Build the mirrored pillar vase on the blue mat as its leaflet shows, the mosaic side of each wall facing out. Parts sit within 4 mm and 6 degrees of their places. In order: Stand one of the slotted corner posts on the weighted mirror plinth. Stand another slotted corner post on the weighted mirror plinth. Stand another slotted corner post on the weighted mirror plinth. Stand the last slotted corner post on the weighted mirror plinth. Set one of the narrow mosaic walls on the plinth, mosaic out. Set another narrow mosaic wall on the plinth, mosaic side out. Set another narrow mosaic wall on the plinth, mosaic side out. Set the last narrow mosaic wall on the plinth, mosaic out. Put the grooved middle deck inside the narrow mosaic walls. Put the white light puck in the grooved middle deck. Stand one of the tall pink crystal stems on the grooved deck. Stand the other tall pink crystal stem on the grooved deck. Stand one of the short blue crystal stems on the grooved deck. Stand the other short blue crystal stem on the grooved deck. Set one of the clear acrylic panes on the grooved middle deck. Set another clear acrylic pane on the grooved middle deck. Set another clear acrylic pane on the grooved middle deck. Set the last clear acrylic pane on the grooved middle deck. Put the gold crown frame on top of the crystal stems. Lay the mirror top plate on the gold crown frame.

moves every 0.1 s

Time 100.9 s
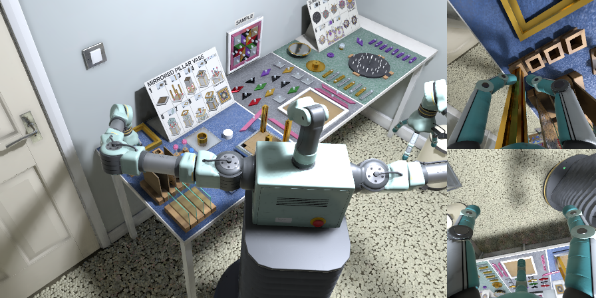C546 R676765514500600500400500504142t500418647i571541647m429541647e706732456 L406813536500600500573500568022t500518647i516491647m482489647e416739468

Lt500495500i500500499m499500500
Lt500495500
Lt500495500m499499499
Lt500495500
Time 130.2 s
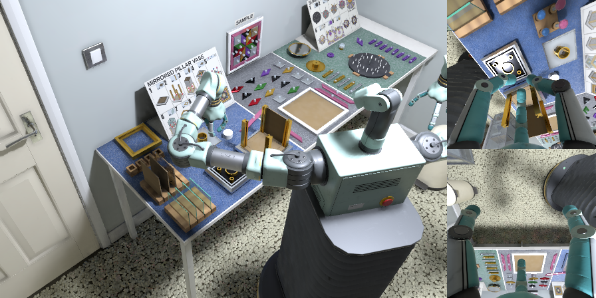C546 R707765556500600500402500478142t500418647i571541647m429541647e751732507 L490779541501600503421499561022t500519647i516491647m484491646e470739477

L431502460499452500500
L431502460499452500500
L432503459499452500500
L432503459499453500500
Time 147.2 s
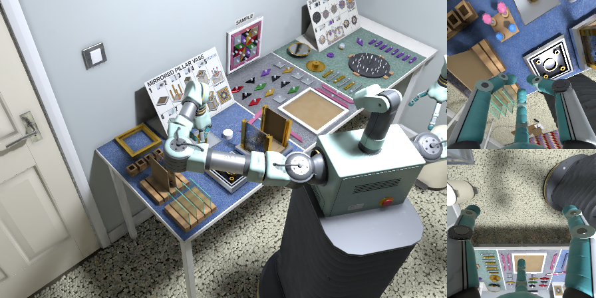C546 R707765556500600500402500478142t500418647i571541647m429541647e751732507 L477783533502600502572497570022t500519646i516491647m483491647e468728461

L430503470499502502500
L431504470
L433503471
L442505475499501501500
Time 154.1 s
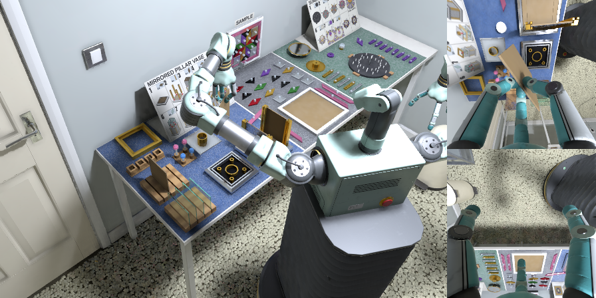C546 R707765556500600500402500478142t500418647i571541647m429541647e751732507 L504751559502600498594497465000t500510647i505496646m494496646e481707493

L565496542501524499500
L565498542501524499500
L564498541500523498500
L561499539500522498500
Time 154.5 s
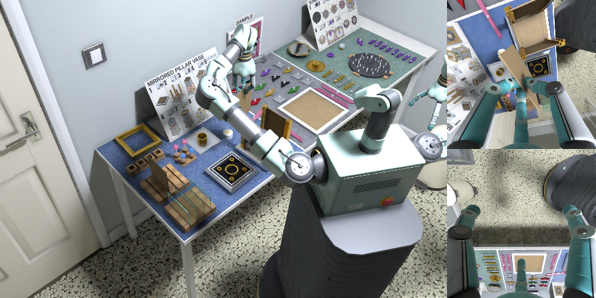C546 R708765556500600500402500478142t500418647i571541647m429541647e751732507 L524750572502600497582496443000t500510647i505496646m494496646e492704509

L552499533501519498500
L540499525501515499500
L525499515
hold
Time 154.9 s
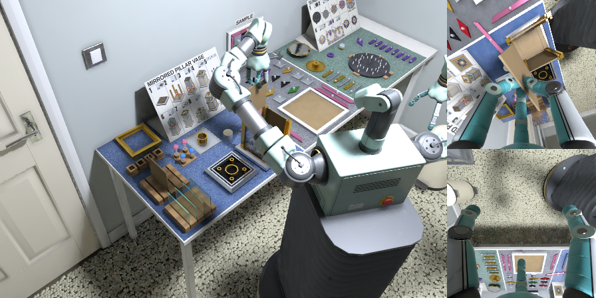C546 R708765556500600500402500478142t500418647i571541647m429541647e751732507 L536750581503600497573496431000t500510647i505496646m494496646e503703519

hold
hold
hold
hold
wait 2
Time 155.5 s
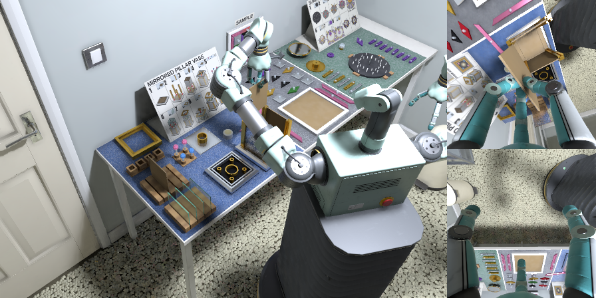C546 R708765556500600500402500478142t500418647i571541647m429541647e751732507 L537751581503600497572496431000t500510647i505496646m494496646e504703520

L498499498
L498499497
hold
hold
hold
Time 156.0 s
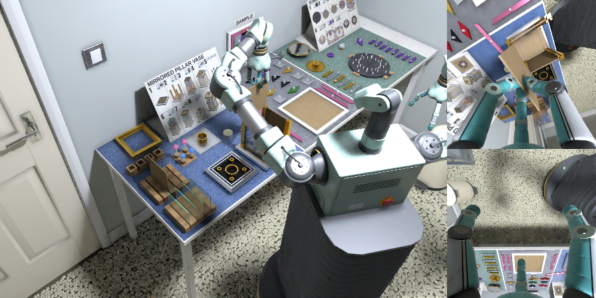C546 R708765556500600500402500478142t500418647i571541647m429541647e751732507 L536751581503600497572496431000t500510647i505496646m494496646e503703520

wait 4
L498502499502501500500
L497505500504502501500
L497508500504502501500i481513485
L498510500
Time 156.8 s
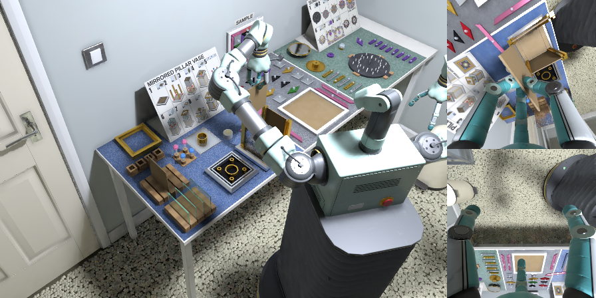C546 R708765556500600500402500478142t500418647i571541647m429541647e751732507 L536752581502600500571499430000t500510647i505496646m494496646e502704519

L499510499
L500510499
L500507499
hold
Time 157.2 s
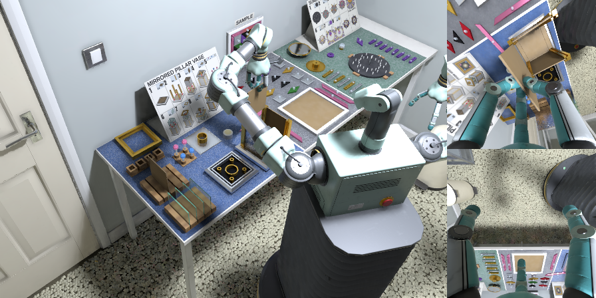C546 R708765556500600500402500478142t500418647i571541647m429541647e751732507 L536756581502600501571499429000t500510647i505496646m494496646e501706519

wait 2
L499499498
hold
L499501498
L499509499
L499520499
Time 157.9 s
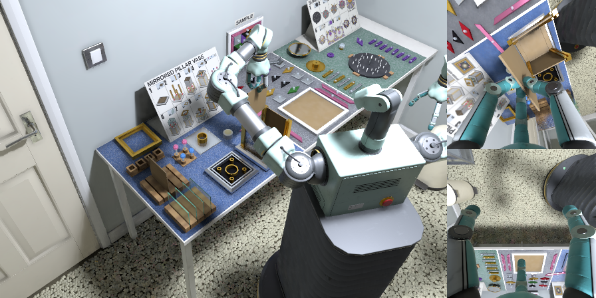C546 R708765556500600500402500478142t500418647i571541647m429541647e751732507 L536757581502600501571499429000t500510647i505496646m494496646e501707519

L499535499
L499547499
L499555499e491538505
L499559499e492540505
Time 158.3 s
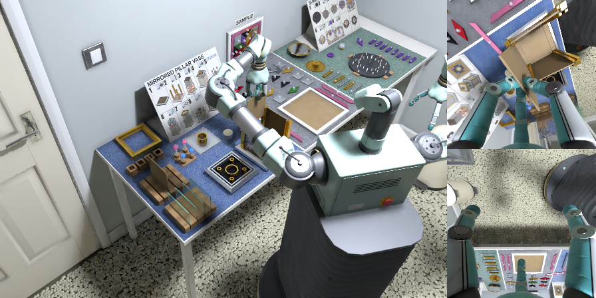C546 R708765556500600500402500479142t500418647i571541647m429541647e751732507 L536769582502600501571499429000t500510647i505496646m494496646e498714520

L499556498e493539504
L500550498
L500540498
L500530499
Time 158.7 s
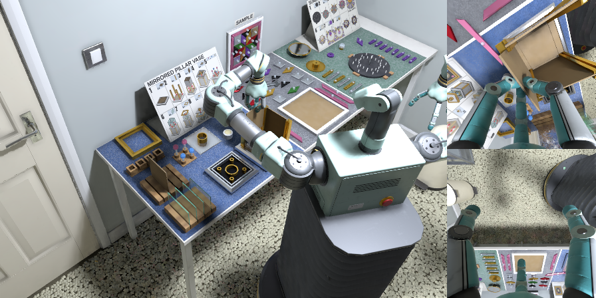C546 R708765556500600500402500478142t500418647i571541647m429541647e751732507 L536785582502600501571499429000t500510647i505496646m494496646e496725521

L499523499
L499518499
hold
L499506498
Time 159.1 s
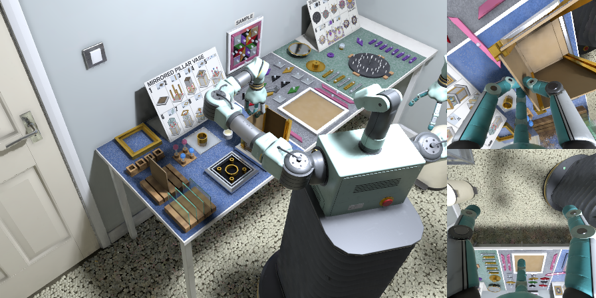C546 R708765556500600500402500479142t500418647i571541647m429541647e751732507 L536792582502600501571499429000t500510647i505496646m494496646e496729522

hold
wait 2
Lt500491496i490507494m510506494
Lt500499500i499500500m501500500
Lt500502500i501499500m499499500
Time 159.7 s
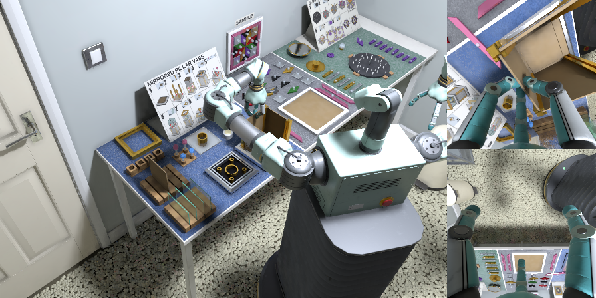C546 R708765556500600500402500478142t500418647i571541647m429541647e751732507 L536792581502600501571499429003t500511647i506495647m493495647e496729522

Lt500503499i502499499m498499499
Lt500503499i503499499m497499499
Lt500507500i508496500m492496500
Lt500507500i509496500m492496500
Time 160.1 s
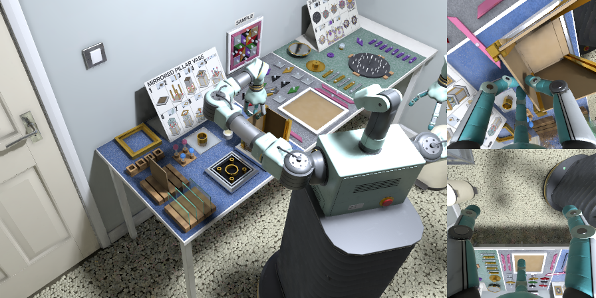C546 R708765556500600500402500478142t500418647i571541647m429541647e751732507 L536793581502600501571499429010t500515647i509493646m490494646e496729522

Lt500504500
hold
Lt500499500
L499493499
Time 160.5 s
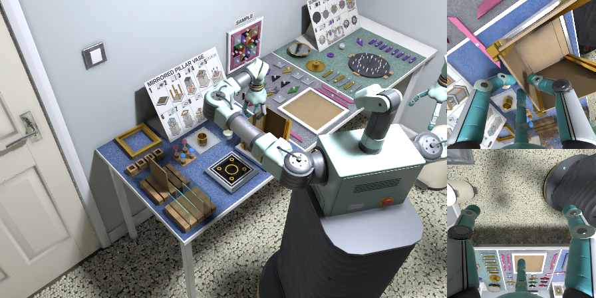C546 R708765556500600500402500478142t500418647i571541647m429541647e751732507 L536792581502600501571499429022t500519647i516490646m484490646e496729522

L499482499
L493473495500497500500
L482469487500492500500
L468474477500486500500
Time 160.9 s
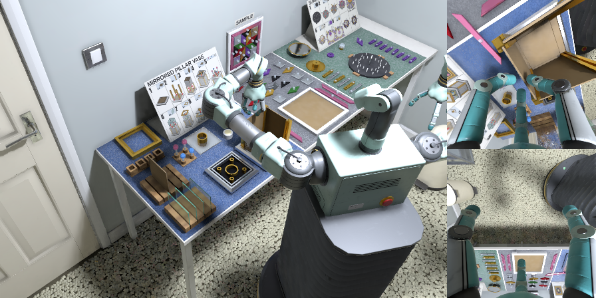C546 R708765556500600500402500478142t500418647i571541647m429541647e751732507 L533785580502600501574500432022t500519647i516490646m484490646e495726520

L455483468500481500500
L446491462500477500500
L442497459499475500500
L441499458499474500500
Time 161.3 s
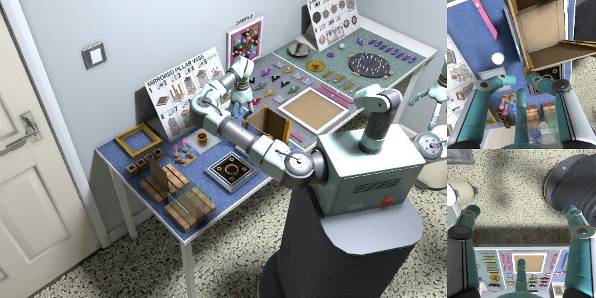C546 R708765556500600500402500478142t500418647i571541647m429541647e751732507 L518783569501600501587499451022t500519647i516490646m484490646e485724508

L441500458499473500500
L441501457499473500500
L441502457500473500500
L440503457500474500500
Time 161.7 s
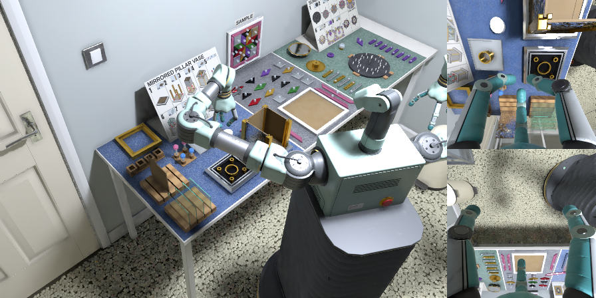C546 R708765556500600500402500478142t500418647i571541647m429541647e751732507 L500783557501600501597499477022t500519647i516490646m484490646e475726492

L440503457500474500500
L440503457499474500500
L441502458499473500500
L441502458499473501500
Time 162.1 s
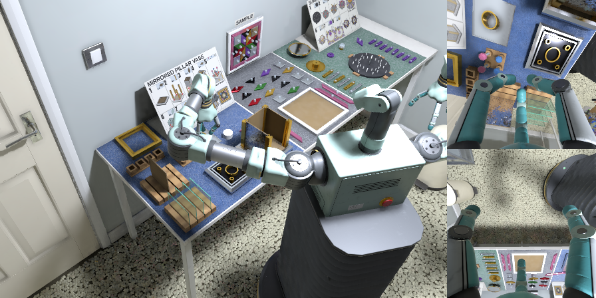C546 R707765556500600500402500478142t500418647i571541647m429541647e751732507 L482784544501600501600499505022t500519647i516490646m484490646e470728476

L441503458499473501500
L441503458500474501500
L441503458500474500500
L441503458500474500500
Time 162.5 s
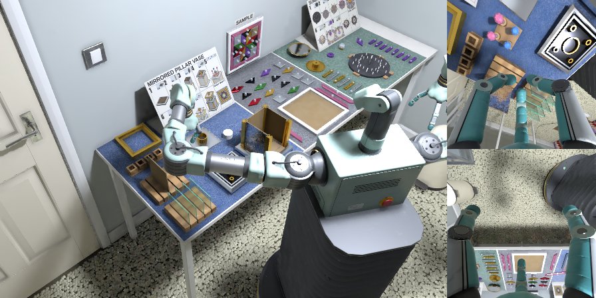C546 R707765556500600500402500478142t500418647i571541647m429541647e751732507 L464786532501600501595499532022t500519647i516490646m484490646e468731462

L441503458499474500500
L442503459499474501500
L443502459499475501500
L450502464500477501500
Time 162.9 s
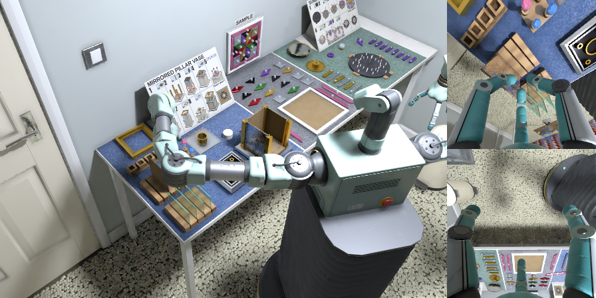C546 R707765556500600500402500478142t500418647i571541647m429541647e751732507 L446787520500600501583499556022t500519647i516490646m484490646e467734453

L459501470500481501500
L471501478500486500500
hold
hold
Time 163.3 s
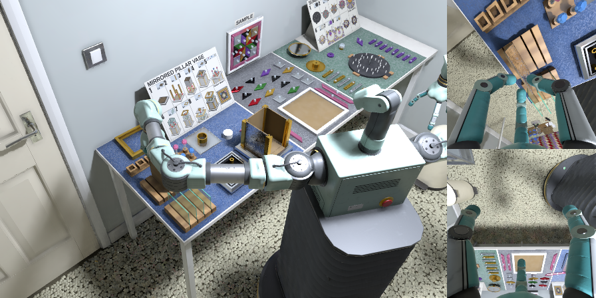C546 R707765556500600500402500478142t500418647i571541647m429541647e751732508 L437787513500600501574499568022t500519647i516490646m484490646e467735449

hold
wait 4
L501498499
L502498500
hold
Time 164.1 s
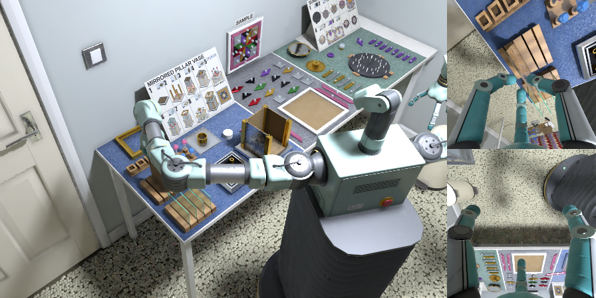C546 R707765556500600500402500478142t500418647i571541647m429541647e751732508 L437787513500600501573499568022t500519647i516490646m484490646e467735449

hold
hold
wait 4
L500506497
L499515495
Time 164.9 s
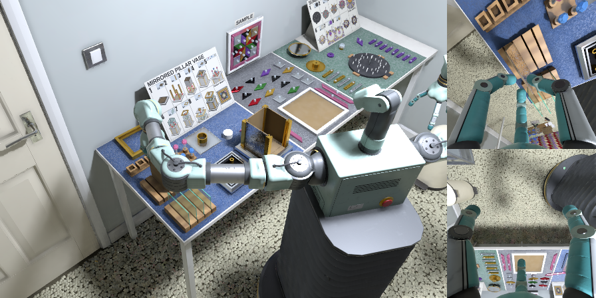C546 R707765556500600500402500478142t500418647i571541647m429541647e751732508 L437788513500600501573499568022t500519647i516490646m484490646e467735449

L499523494
L499527496
L500525498
L501521499
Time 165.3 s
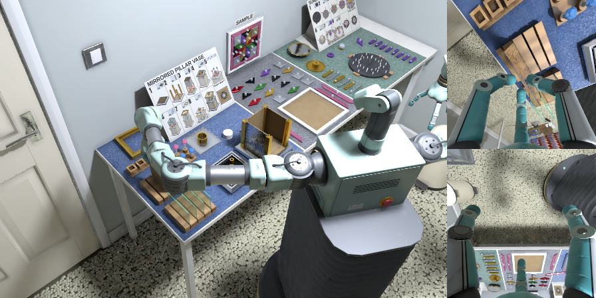C546 R707765556500600500402500478142t500418647i571541647m429541647e751732508 L437795512500600500573499568022t500519647i516490646m484490646e467736448

L501514499
hold
hold
hold
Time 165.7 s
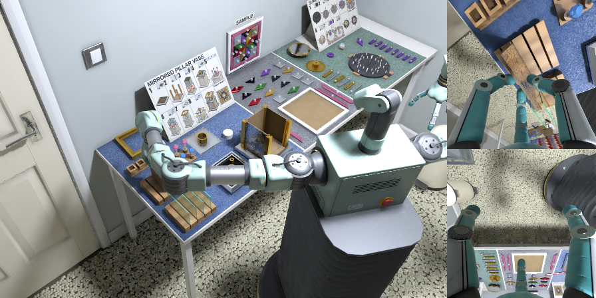C546 R707765556500600500402500478142t500418647i571541647m429541647e751732508 L437799512500600501573499568022t500519647i516490646m484490646e467737448

hold
Lt500496500i497502500m503502500
Lt500495500
Lt500495500i497502500m503502500
Lt500495500i496502500m504502500
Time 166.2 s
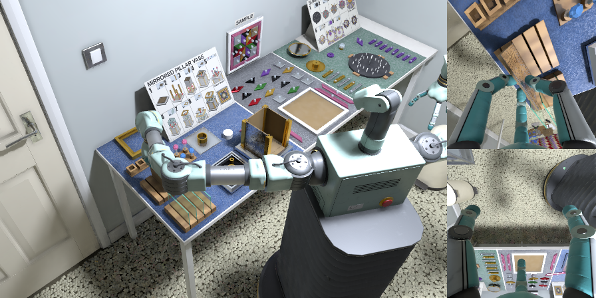C546 R707765556500600500402500478142t500418647i571541647m429541647e751732508 L437799512500600501573499568015t500514647i514492646m487492646e467737448

Lt500495500i496502500m504502500
Lt500495500i496502500m504502500
Li496503500m504503500
Lt500500499i496503500m500501500
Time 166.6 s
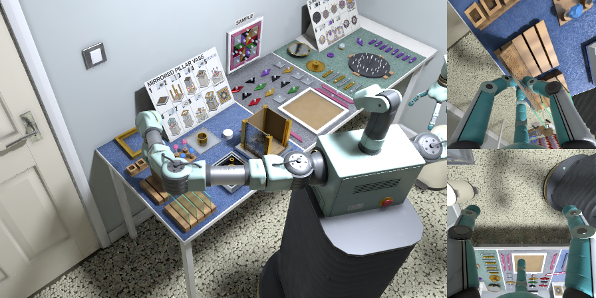C546 R707765556500600500402500478142t500418647i571541647m429541647e751732508 L437799512500600501573499568008t500511647i511493647m490493647e467737448

Li495504499
Lt500500499i495504499
Lt500496498i496503498m504503498
Lt500489495i490506493m512507493
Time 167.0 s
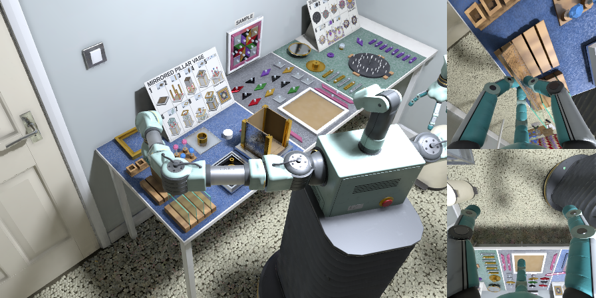C546 R707765556500600500402500478142t500418647i571541647m429541647e751732508 L437799512500600501573499568006t500512647i507495647m490494647e467737448

Lt500483491i484510488m518511488
Lt500482490i483512486m518511487
L501497499t500484491i483512487
L501487499i483512487
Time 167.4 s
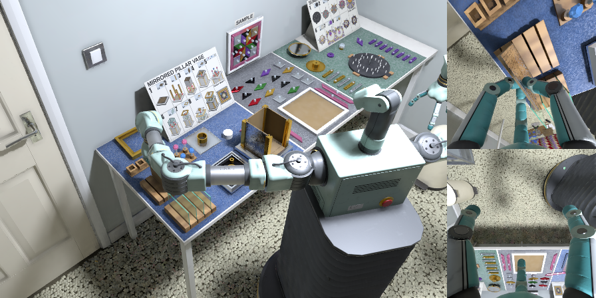C546 R707765556500600500402500478142t500418647i571541647m429541647e751732508 L437799512500600501573499568001t500510646i505495645m494495645e467737448

L501473499
L504455500500501501500
L509442502500503501500
L522437507500509500500
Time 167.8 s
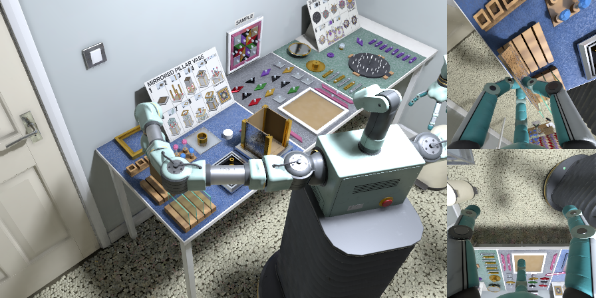C546 R707765556500600500402500478142t500418647i571541647m429541647e751732508 L438787512500600501575500567000t500510646i505495645m494495645e467735448

L535438512499515500500
L547443516499521499500
L554448519499523500500
L560455521499524499500
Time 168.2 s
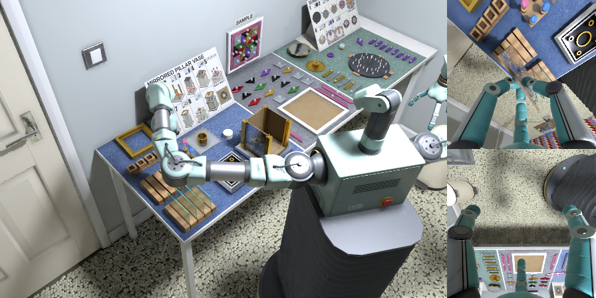C546 R707765556500600500402500478142t500418647i571541647m429541647e751732508 L451770517500600500587500550000t500510646i505495645m494495645e467732451

L565462522500524499500e501482523
L568469523500524499500e502480525
L570474524500524499500
L571477524499524499500
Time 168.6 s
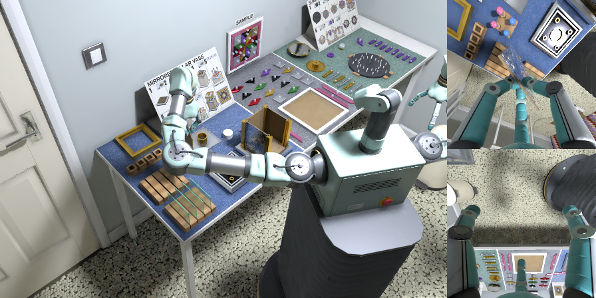C546 R707765556500600500402500478142t500418647i571541647m429541647e751732507 L471761525500600500596500527000t500510646i505495645m494495645e468727458

L571478524499524499500
L571478524499524499500
L571479525500524499500
L571479525500525499500
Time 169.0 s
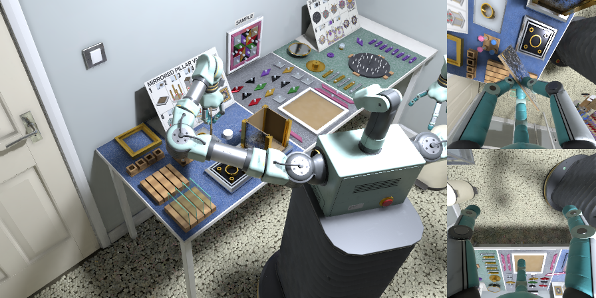C546 R707765556500600500402500478142t500418647i571541647m429541647e751732507 L493755533501600499600499502000t500510646i505495645m494495645e470721469

L572479525500524498500
L572479524500525498500
L571479524500524498500
L569482523500522499500
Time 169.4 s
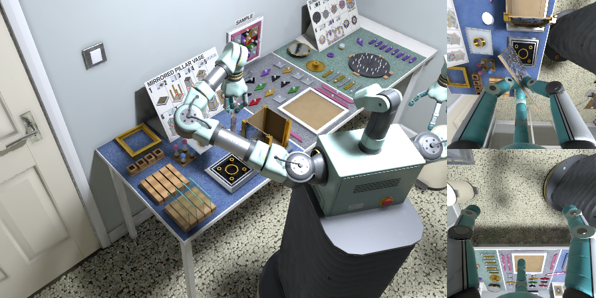C546 R707765556500600500402500478142t500418647i571541647m429541647e751732507 L514749541502600498597498476000t500510646i505495645m494495645e475714485

L567485523500520499500
L566490523500521499500
L566494523500523498500
L568497524500524498500e539495554
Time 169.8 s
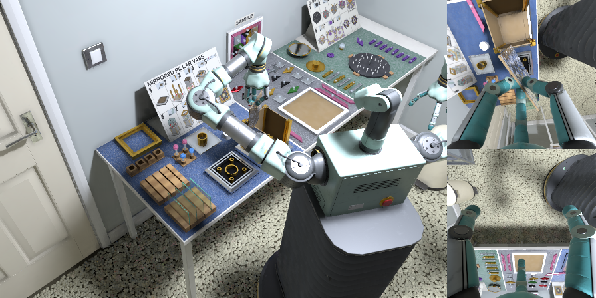C546 R708765556500600500402500478142t500418647i571541647m429541647e751732507 L534746548502600498589497455000t500510646i505495645m494495645e484709501

L569499524500524498500e543497554
L567500523501524498500e545498551
L561503521501522499500e543500545
L546510515501517499500e532504533
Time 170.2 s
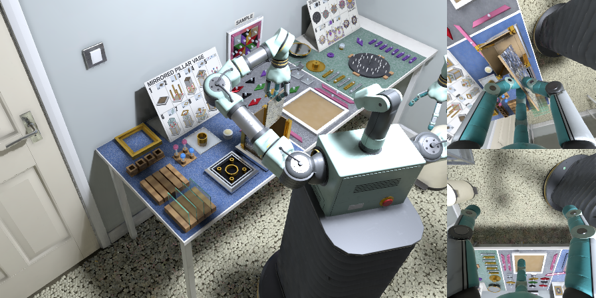C546 R708765556500600500402500479142t500418647i571541647m429541647e751732507 L554746556502600497576497435000t500510646i505495645m494495645e497708517

L530516510e521511524
L515515504500504499500
hold
hold
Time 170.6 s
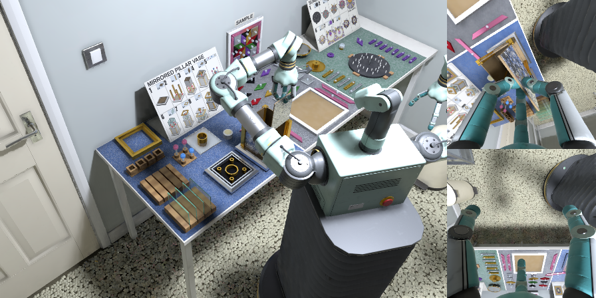C546 R708765556500600500402500479142t500418647i571541647m429541647e751732507 L560751558503600497572496431000t500510646i505495645m494495645e502711522

hold
hold
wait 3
L498499498
hold
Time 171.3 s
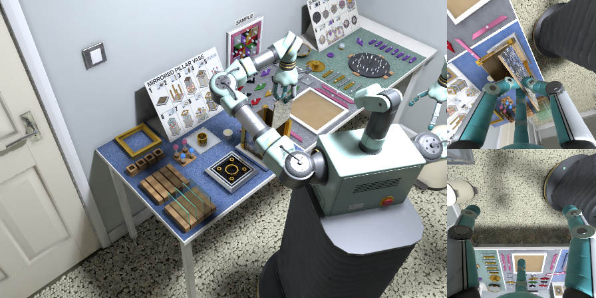C546 R708765556500600500402500479142t500418647i571541647m429541647e751732507 L560751558503600497572496431000t500510646i505495645m494495645e502711523

L498499498
hold
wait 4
L499502499500501499500
L498506500500501498500
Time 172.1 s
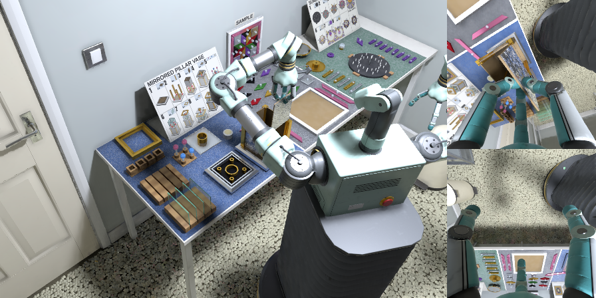C546 R708765556500600500402500478142t500418647i571541647m429541647e751732507 L560751558503600497572496431000t500510646i505495645m494495645e502711522

L498509500
L498510499
L499510499
L499509498i484512487m516511489
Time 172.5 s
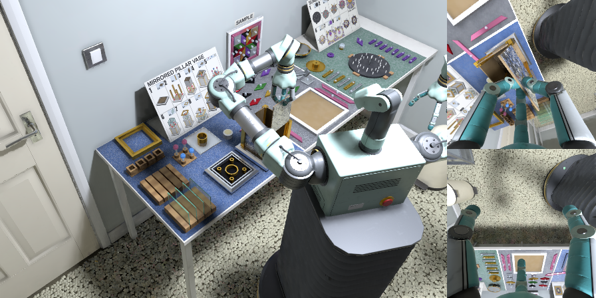C546 R708765556500600500402500478142t500418647i571541647m429541647e751732507 L560754558504600497571495430000t500510646i505495645m494495645e501714522

hold
L499504498
hold
hold
